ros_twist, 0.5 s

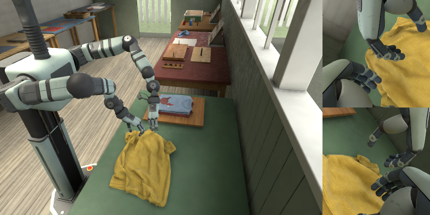R 458 -3 926, 0 -1 -100, 100 1 0, 43, tips 13 12 104, 18 67 105, 3 67 105, -11 67 102. L 542 39 942, 13 0 -99, -11 99 -1, 41, tips 13 -12 104, 17 -66 105, 3 -66 105, -11 -67 102. Base. Camera 765 -716 1610, -19 80 -58, 98 22 -2

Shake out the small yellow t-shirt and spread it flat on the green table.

right_twist: {linear: {x: -0.026, y: 0.144, z: -0.058}, angular: {x: 0.01, y: -0.01, z: -0.28}}
right_gripper: {position: 0.043}
right_thumb: {thumb_x: 0.000, thumb_y: 0.000, thumb_z: 0.000}
right_index: {index_x: 0.000, index_y: 0.000, index_z: 0.000}
right_middle: {middle_x: 0.000, middle_y: 0.000, middle_z: 0.000}
right_ring: {ring_x: 0.000, ring_y: 0.000, ring_z: 0.000}
left_twist: {linear: {x: 0.068, y: 0.044, z: -0.082}, angular: {x: 0.02, y: -0.06, z: -0.46}}
left_gripper: {position: 0.042}
left_thumb: {thumb_x: 0.000, thumb_y: 0.000, thumb_z: 0.000}
left_index: {index_x: 0.000, index_y: 0.000, index_z: 0.000}
left_middle: {middle_x: 0.000, middle_y: 0.000, middle_z: 0.000}
left_ring: {ring_x: 0.000, ring_y: 0.000, ring_z: 0.000}
cmd_vel: {linear: {x: 0.000, y: 0.000}, angular: {z: 0.000}}
